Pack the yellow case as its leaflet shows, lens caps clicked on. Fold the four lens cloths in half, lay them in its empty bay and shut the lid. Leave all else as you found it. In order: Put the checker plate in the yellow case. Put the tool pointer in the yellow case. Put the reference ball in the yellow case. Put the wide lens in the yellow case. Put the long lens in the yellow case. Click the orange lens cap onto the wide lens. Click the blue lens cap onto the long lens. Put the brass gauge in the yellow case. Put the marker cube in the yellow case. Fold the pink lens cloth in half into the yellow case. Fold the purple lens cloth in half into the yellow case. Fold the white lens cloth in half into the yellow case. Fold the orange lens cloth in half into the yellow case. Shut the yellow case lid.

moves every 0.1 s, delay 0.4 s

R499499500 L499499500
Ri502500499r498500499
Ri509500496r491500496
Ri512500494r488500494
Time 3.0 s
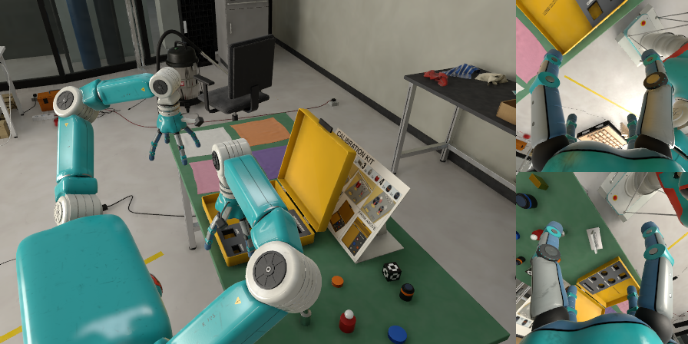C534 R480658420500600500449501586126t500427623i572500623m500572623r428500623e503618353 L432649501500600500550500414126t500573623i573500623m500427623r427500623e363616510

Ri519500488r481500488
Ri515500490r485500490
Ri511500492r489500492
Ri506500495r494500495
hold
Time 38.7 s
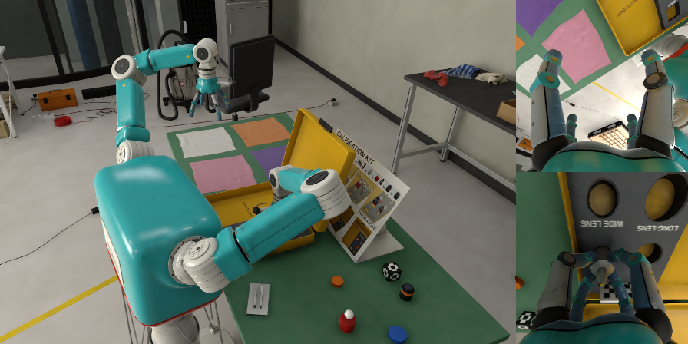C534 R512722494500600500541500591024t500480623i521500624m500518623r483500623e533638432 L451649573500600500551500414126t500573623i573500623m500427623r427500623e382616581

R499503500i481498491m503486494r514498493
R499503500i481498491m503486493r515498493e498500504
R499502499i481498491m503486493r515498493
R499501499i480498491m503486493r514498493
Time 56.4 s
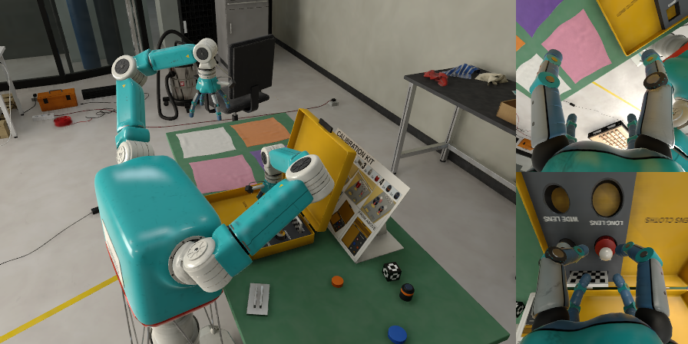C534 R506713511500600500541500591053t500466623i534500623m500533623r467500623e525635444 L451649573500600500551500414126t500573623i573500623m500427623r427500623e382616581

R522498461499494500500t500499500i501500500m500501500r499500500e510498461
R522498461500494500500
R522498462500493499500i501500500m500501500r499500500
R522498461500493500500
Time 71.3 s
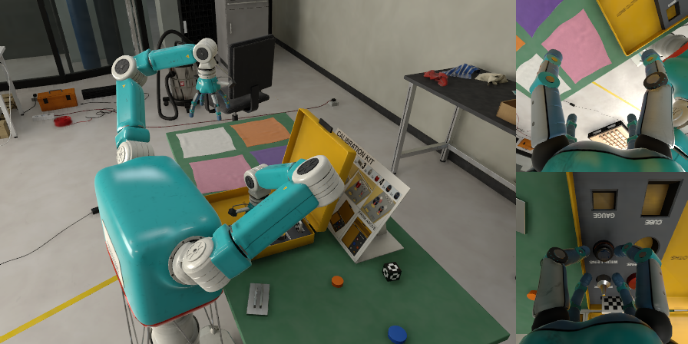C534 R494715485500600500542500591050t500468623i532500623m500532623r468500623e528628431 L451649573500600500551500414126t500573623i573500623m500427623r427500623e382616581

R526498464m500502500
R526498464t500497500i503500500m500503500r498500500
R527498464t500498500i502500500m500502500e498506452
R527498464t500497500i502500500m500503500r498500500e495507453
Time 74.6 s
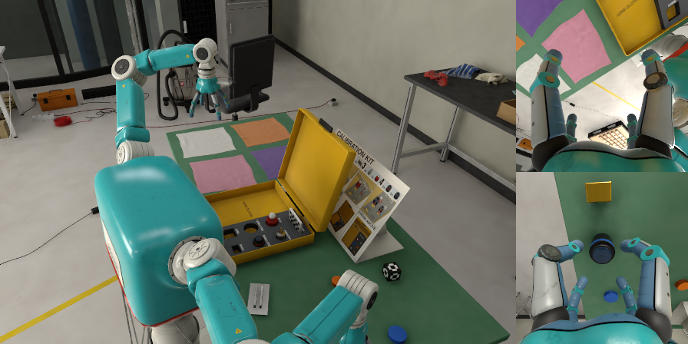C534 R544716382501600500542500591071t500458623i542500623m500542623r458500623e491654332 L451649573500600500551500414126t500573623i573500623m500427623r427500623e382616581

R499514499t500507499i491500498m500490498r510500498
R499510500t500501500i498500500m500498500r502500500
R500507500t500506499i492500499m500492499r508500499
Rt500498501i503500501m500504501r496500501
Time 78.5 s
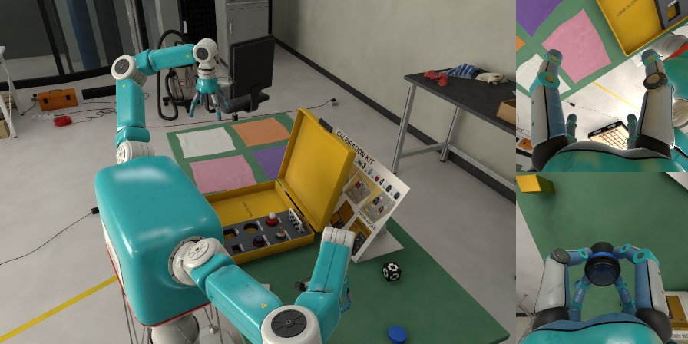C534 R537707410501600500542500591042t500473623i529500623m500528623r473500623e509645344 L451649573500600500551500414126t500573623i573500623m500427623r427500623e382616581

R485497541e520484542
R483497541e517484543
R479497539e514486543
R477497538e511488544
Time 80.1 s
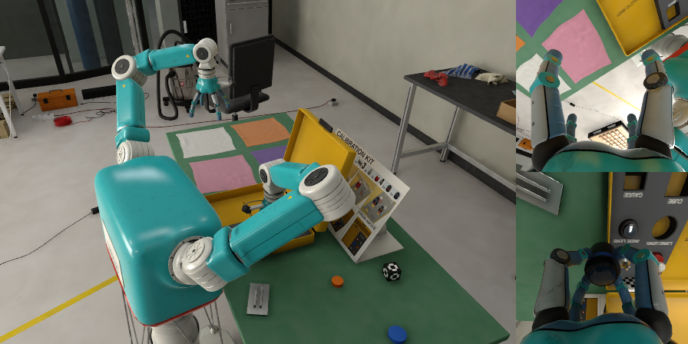C534 R505706476501600500542500591042t500472623i529500623m500528623r473500623e529624417 L451649573500600500551500414126t500573623i573500623m500427623r427500623e382616581

R477504534m502483494e483507535
R484513523m502483494e488510527
R491520512m502483494e495512518
R497520504m502483494e499511511
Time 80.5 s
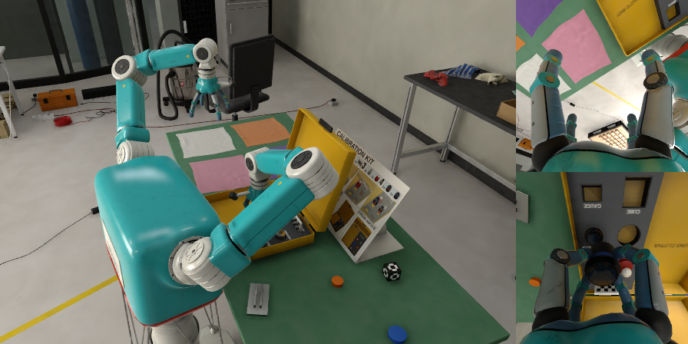C534 R493706494501600499542500591042t500472623i529500623m500528623r473500623e523624435 L451649573500600500551500414126t500573623i573500623m500427623r427500623e382616581

R499515501m502483494e501508506
R499507499m502483494e501504502
Rm502483494e500501500
Rm502483494
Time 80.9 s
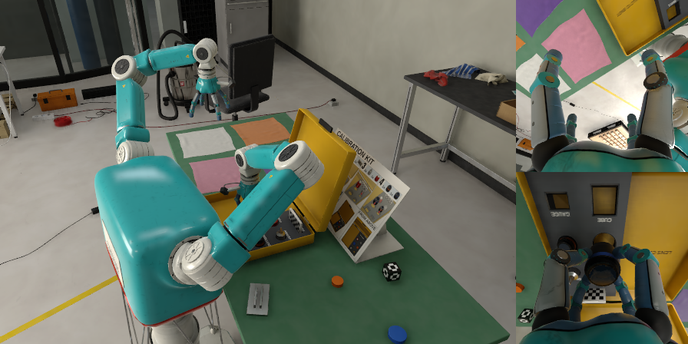C534 R487710505501600499542500591042t500472623i529500623m500528623r473500623e518628447 L451649573500600500551500414126t500573623i573500623m500427623r427500623e382616581

Rm502483494
Rm502483494
R500501500m502483494
R500503500m502483494
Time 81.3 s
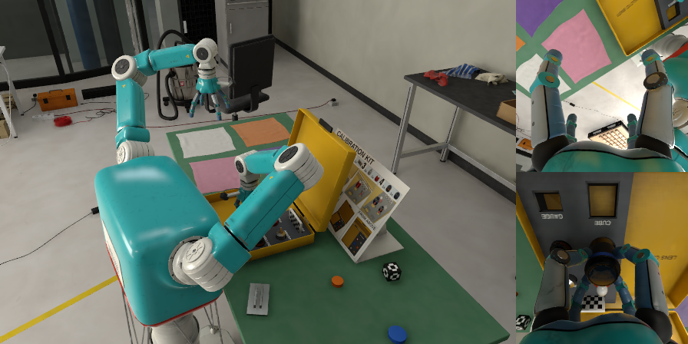C534 R486716505501600500542500591042t500472623i529500623m500528623r473500623e519630449 L451649573500600500551500414126t500573623i573500623m500427623r427500623e382617581

R500504499m502483494
R500504499m502483494
R499504499m502483494
R499504500m502483494
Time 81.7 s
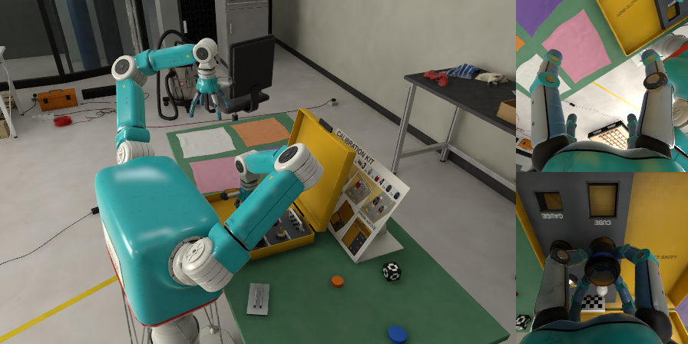C534 R486716505501600500542500591042t500472623i529500623m500528623r473500623e519631449 L451649573500600500551500414126t500573623i573500623m500427623r427500623e382617581

R499504500m502483494
R499504500m502483494
R499504500m502483494
R500504499m502483494
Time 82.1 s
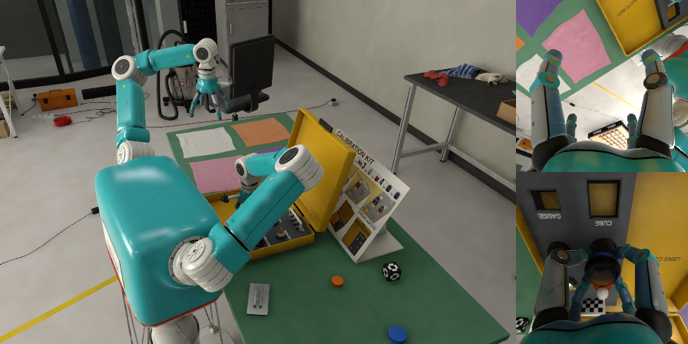C534 R487719505501600500542500591042t500472623i529500623m500528623r473500623e519632450 L451649573500600500551500414126t500573623i573500623m500427623r427500623e382617581

R500504499m502483494
R499504499m502483494
R499504500m502483494
R500504500m503483494
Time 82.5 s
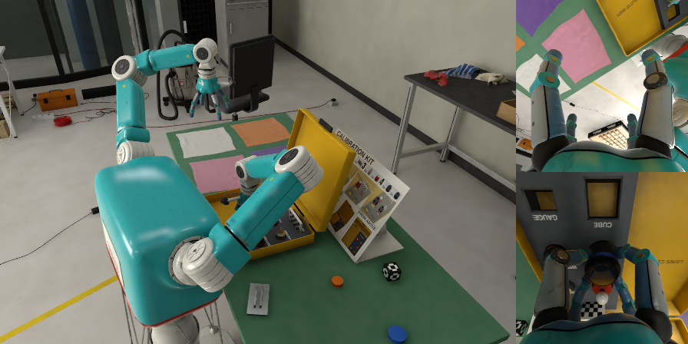C534 R486722505501600500542500591042t500472623i529500623m500528623r473500623e519633451 L451649573500600500551500414126t500573623i573500623m500427623r427500623e382617581

R500503500m503483494
R499502499m503483494
R499501499m503483494
R499501499m503483494
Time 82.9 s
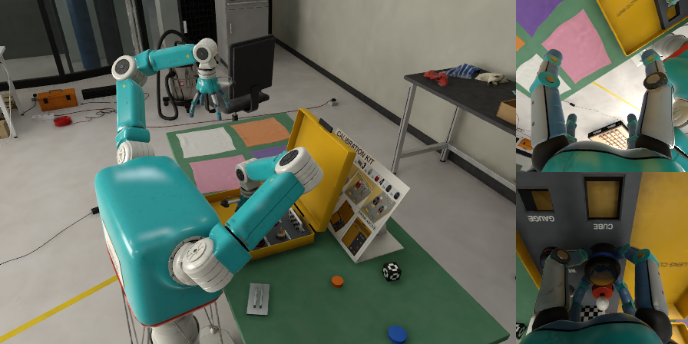C534 R486724505501600500542500591042t500472623i529500623m500528623r473500623e519635452 L451649573500600500551500414126t500573623i573500623m500427623r427500623e382617581

R499501500m503483494
R499501500m503483494
Rm503483494
R500500499m503483494
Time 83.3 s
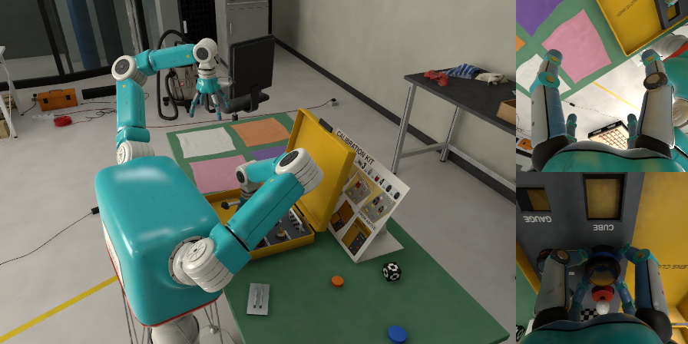C534 R487726505501600500542500591042t500472623i529500623m500528623r473500623e519636452 L451649573500600500551500414126t500573623i573500623m500427623r427500623e382617581

R500501499m503483494
Rm503483494
R499500500m503483494
Rm503483494
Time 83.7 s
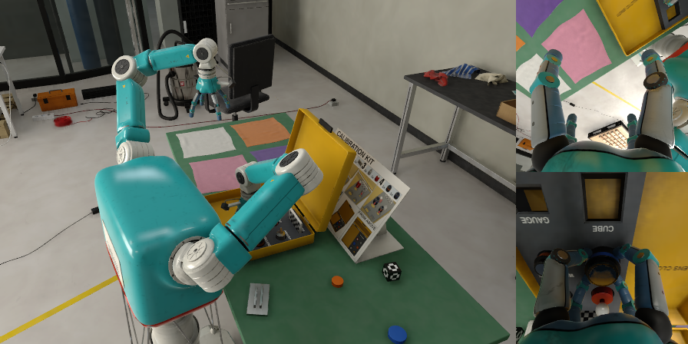C534 R486727505501600500542500591042t500472623i529500623m500528623r473500623e519636452 L451649573500600500551500414126t500573623i573500623m500427623r427500623e382617581

R499498500m503483494
Rm503483494
Rm503483494
Rm503483493
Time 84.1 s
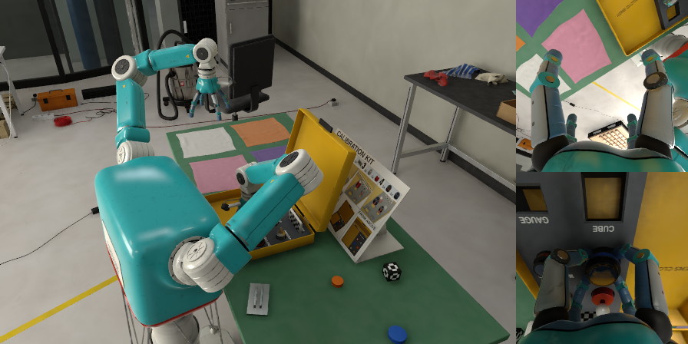C534 R487727505501600500542500591042t500473623i529500623m500528623r473500623e519637453 L451649573500600500551500414126t500573623i573500623m500427623r427500623e382617581

Rm503483493r515500494
Rm503483494
R500499499t500510497i485500495m503485495r513500496
Rt500504498i494500498m501494498r505500498
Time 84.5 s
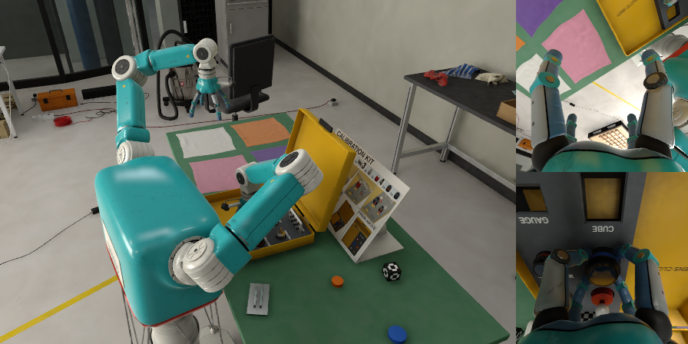C534 R486727505501600500542500591042t500473623i529500623m500528623r473500623e519637453 L451649573500600500551500414126t500573623i573500623m500427623r427500623e382617581

Rt500499500i501500500m500501500r499500500
Rt500498500i502500500m500502500r498500500
Rt500497500i503500500m500503500r497500500
Rt500496500i503500500m500503500r496500500
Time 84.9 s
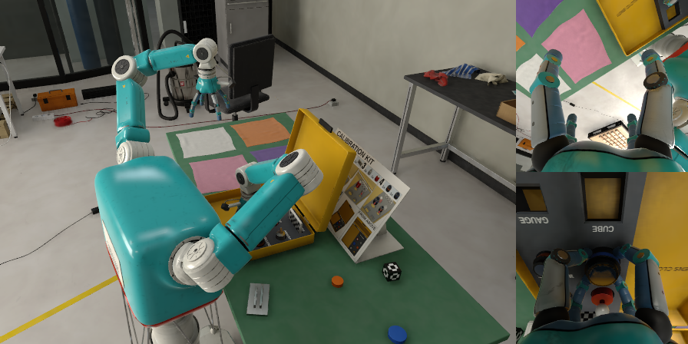C534 R487727505501600500542500591042t500472623i529500623m500528623r473500623e519637453 L451649573500600500551500414126t500573623i573500623m500427623r427500623e382617581

Rt500494500i505500500m500505500r494500500
Ri503500500
Ri502500500
Ri501500500
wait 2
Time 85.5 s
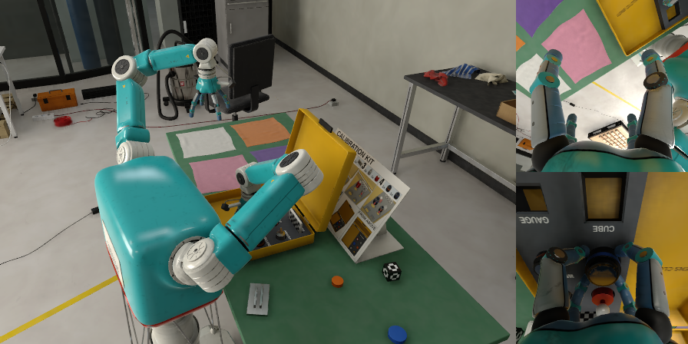C534 R487727505501600500542500591053t500467623i533500623m500533623r468500623e520637452 L451649573500600500551500414126t500573623i573500623m500427623r427500623e382617581

R499492500
R499485500
R499477500
R501471498
R509467492
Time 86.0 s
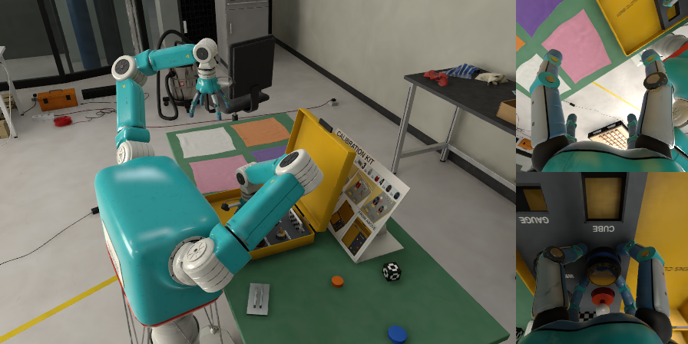C534 R487727505501600500542500591058t500464623i535500623m500535623r465500623e519637452 L451649573500600500551500414126t500573623i573500623m500427623r427500623e382617581

R517468485
R526479478e514489469
R532492473e517494465
R535498471e519499463
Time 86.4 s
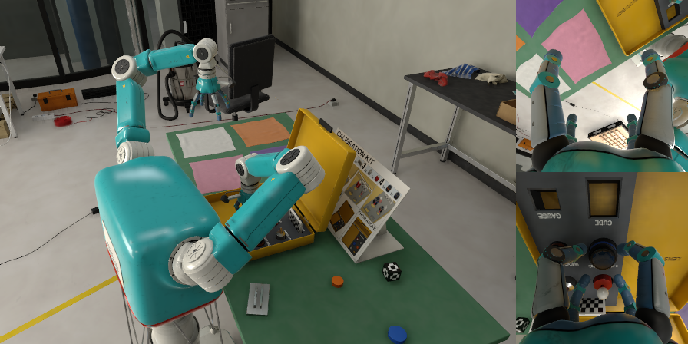C534 R487717505501600500542500591058t500464623i535500623m500535623r465500623e520633449 L451649573500600500551500414126t500573623i573500623m500427623r427500623e382617581

R536500470t500501500e518502463
R536500470e516503462
R535500470e514504462
R535500471e511504463
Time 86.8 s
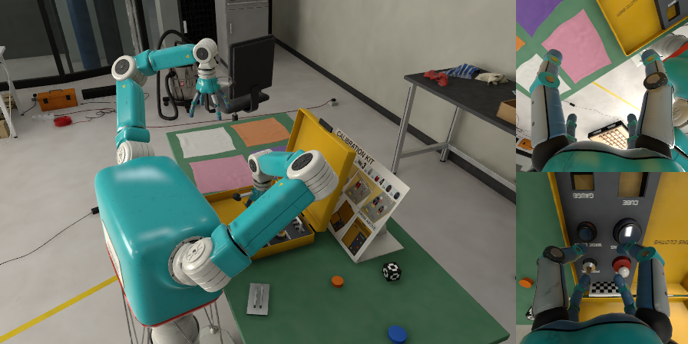C534 R499710495501600500542500591058t500464623i536500623m500535623r465500623e525628436 L451649573500600500551500414126t500573623i573500623m500427623r427500623e382617581

R535500471
R536500471
R536499470i499500500m500499500
R536499470
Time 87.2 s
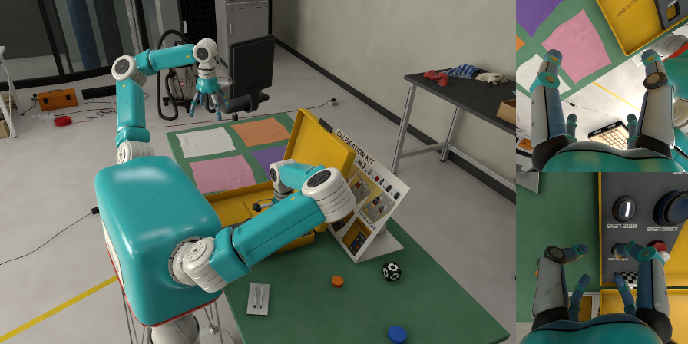C534 R514710482501600500542500591057t500465623i536500623m500535623r465500623e532629419 L451649573500600500551500414126t500573623i573500623m500427623r427500623e382617581

R535500471e501506468
R535500471e499505471
R535502471e499507472
R532511473e501512478
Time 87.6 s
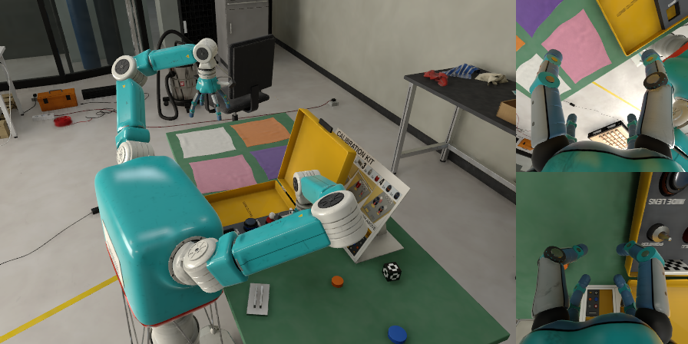C534 R528711471501600500541500591057t500465623i535500623m500535623r465500623e535632403 L451649573500600500551500414126t500573623i573500623m500427623r427500623e382617581

R528520477e502513485
R520525485
R512525491
R507522495
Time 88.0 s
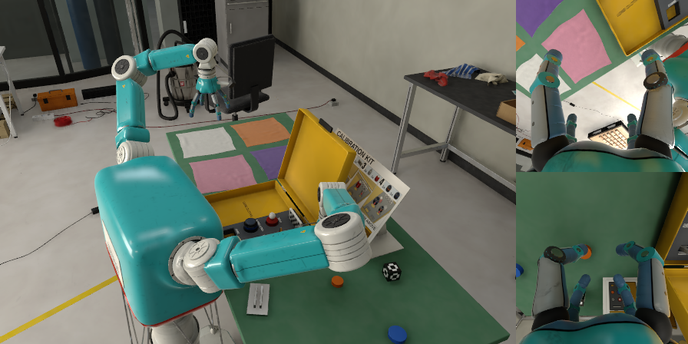C534 R545712457501600500542500591056t500465623i535500623m500535623r465500623e535635390 L451649573500600500551500414126t500573623i573500623m500427623r427500623e382616581

R505516496
R502507498
hold
hold
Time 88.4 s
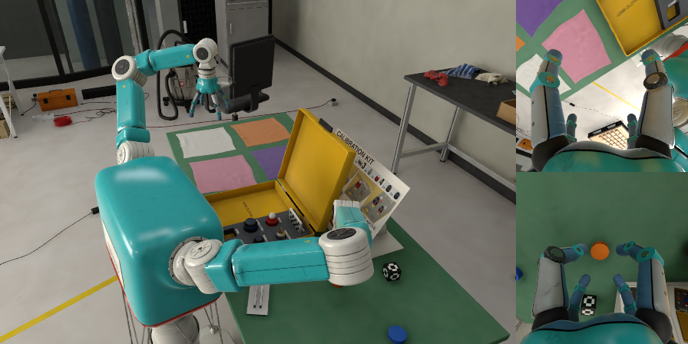C534 R553723451500600500542500591056t500465623i535500623m500535623r465500623e536641386 L451649573500600500551500414126t500573623i573500623m500427623r427500623e382617581

hold
R500499500
R499501500t500504499i494500499m500494499r506500499
R499503500t500503500i497500500m500498500r503500500
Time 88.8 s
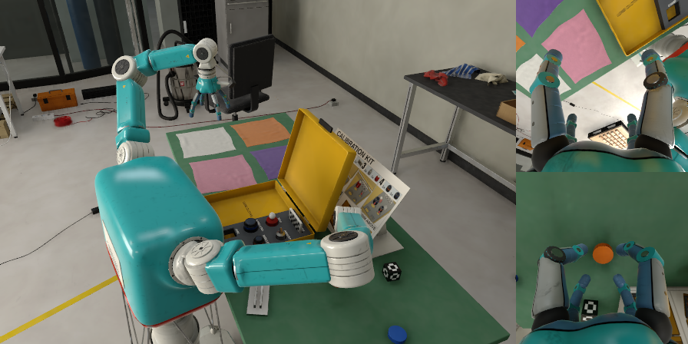C534 R554726450501600500542500591056t500465623i535500623m500535623r465500623e537643386 L451649573500600500551500414126t500573623i573500623m500427623r427500623e382617581

R499504500t500504499i495500499m500495499r505500499
R499504500t500502500i499500500m500499500r501500500
R499504500t500503499i496500499m500495499r504500499
R499504500t500501501i499500501m500499501r501500501
R499504500t500502500i496500500m500496500r503500500
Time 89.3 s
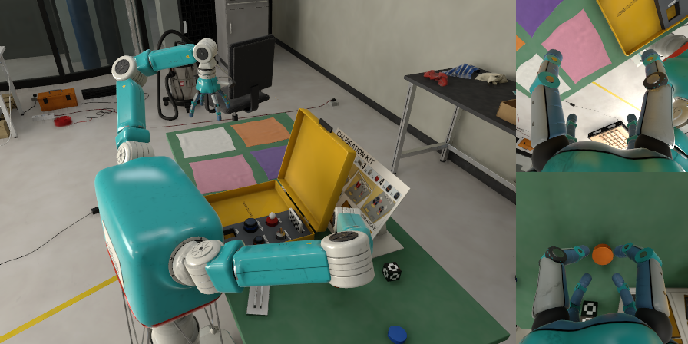C534 R554727450501600500542500591051t500468623i531500623m500532623r468500623e537643386 L451649573500600500551500414126t500573623i573500623m500427623r427500623e382617581

R499504500t500500501i501500501m500501501r500500501
R499505500
R500505500
R500504500
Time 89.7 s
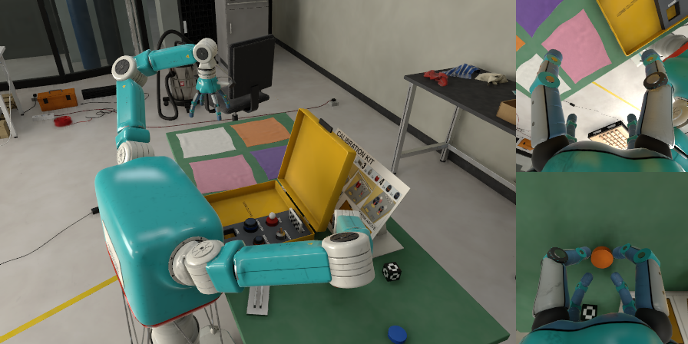C534 R553730451501600500542500591045t500470623i529500623m500529623r470500623e538644387 L451649573500600500551500414126t500573623i573500623m500427623r427500623e382617581

R499504499
R499503499
R500502499
R500501500
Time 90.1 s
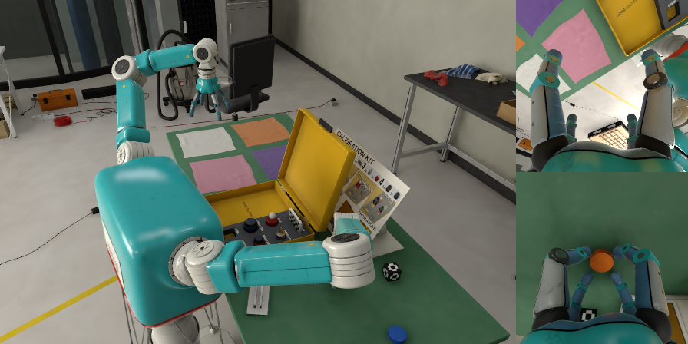C534 R553732451501600500542500591046t500470623i529500623m500529623r471500623e539645388 L451649573500600500551500414126t500573623i573500623m500427623r427500623e382617581

R499501500
R499501500
R499501499
R500501499
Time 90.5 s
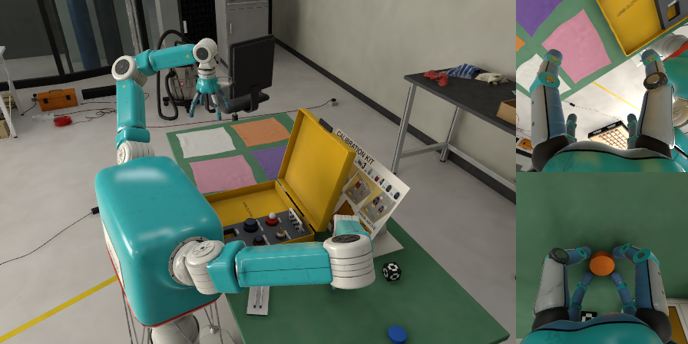C534 R553734451501600500542500591046t500470623i530500623m500529623r470500623e539646388 L451649573500600500551500414126t500573623i573500623m500427623r427500623e382617581

R500501499
R499499500
hold
R500499500
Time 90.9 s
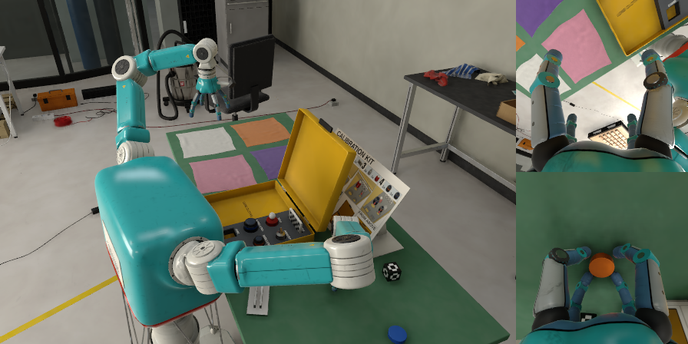C534 R553735451501600500542500591046t500470623i530500623m500529623r470500623e539647388 L451649573500600500551500414126t500573623i573500623m500427623r427500623e382617581

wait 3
Rt500502500i499500500m500499500r501500500
hold
R499498499t500503500i497500500m500497500r502500500
Rt500506500i495500500m500495500r505500500
Ri495500500m500495500
Rt500506500i495500500m500495500r505500500
Rt500506500i495500500m500495500r505500500
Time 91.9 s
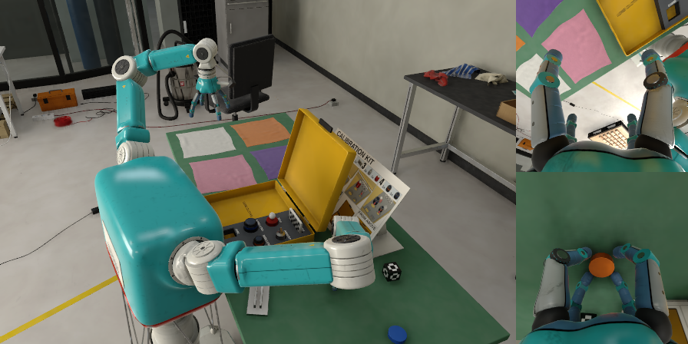C534 R553735451500600500542500591043t500472623i529500623m500529623r471500623e539647388 L451649573500600500551500414126t500573623i573500623m500427623r427500623e382617581

Rt500501500i495500500m500499500r505500500
R500499500t500500499i497500500r500500499
Rt500508497i492500497m500490496r509500497
Rt500514494i484500492m500481492r517500492
Rt500519491i477500487m500475487r524500488
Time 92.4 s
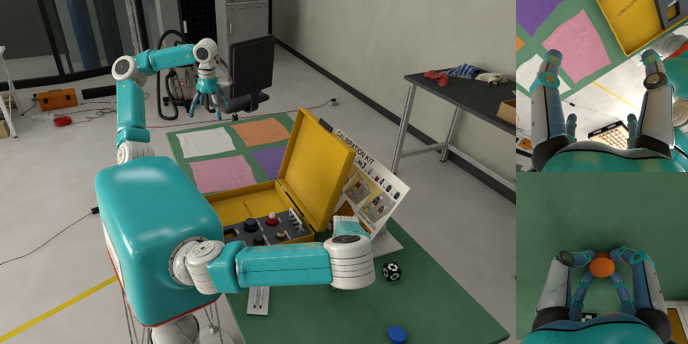C534 R553735451501600500542500591033t500478624i523500624m500524624r476500624e539647388 L451649573500600500551500414126t500573623i573500623m500427623r427500623e382617581

hold
Ri478500489
Ri479500489
hold
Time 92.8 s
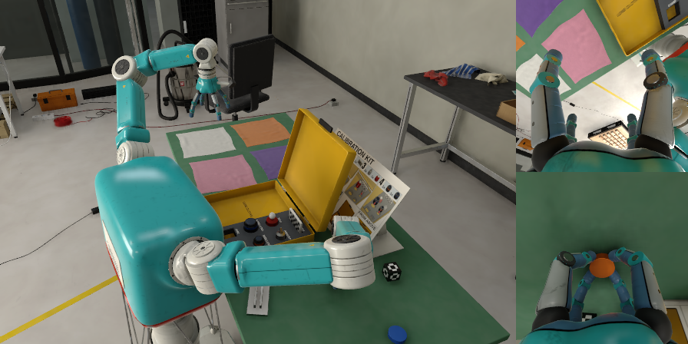C534 R553735451501600500542500591030t500479623i521500623m500523623r478500623e539647388 L451649573500600500551500414126t500573623i573500623m500427623r427500623e382617581

hold
R499492499
R499485499
R499477499
R498471500
R497463500
R494459500
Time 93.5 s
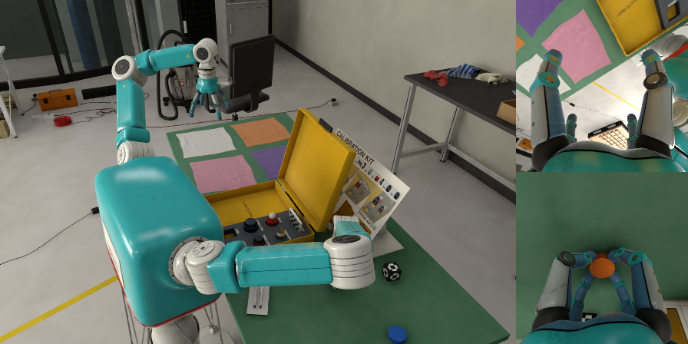C534 R553734451500600500542500591030t500480623i521500623m500522623r478500623e539647388 L451649573500600500551500414126t500573623i573500623m500427623r427500623e382617581

R485464506e493483499
R474474514e495483508
R466485520
R463494522
